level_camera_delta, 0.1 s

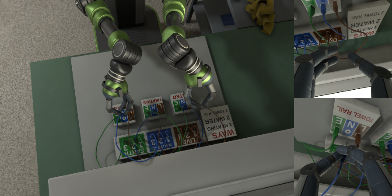R -61 883 204, 16 82 -56, 84 19 51, 0, tips 0 -8 145, 12 -3 142, -12 11 146. L 221 822 225, 20 79 -58, 98 -21 4, 18, tips 0 18 145, 12 -17 147, -12 -17 146. Base. Camera 992, 4 96 28, 100 -4 0

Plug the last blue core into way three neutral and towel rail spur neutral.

R501522501495500499500t500511495i500497498m500479489 L500500500500500500501t500501500i500500500m500500500 B500500500
